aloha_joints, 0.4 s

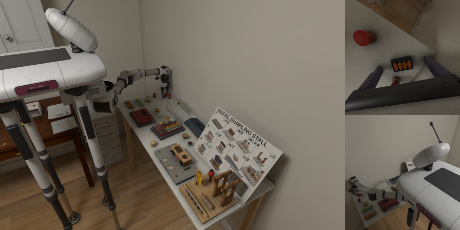R joints -55 90 98 49 84 84 55, 830 342 18, 0 0 -100, 76 66 0, 110. Torso joints 599. Base. Camera 46 -1023 862, 44 70 -56, 85 -53 1
[-0.952, 1.576, 1.716, 0.862, 1.470, 1.465, 0.952, 1.00, 0.599, 0.000, 0.000, 0.000]

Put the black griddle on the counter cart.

[-0.953, 1.576, 1.716, 0.865, 1.470, 1.465, 0.950, 0.64, 0.599, 0.000, 0.000, 0.000]
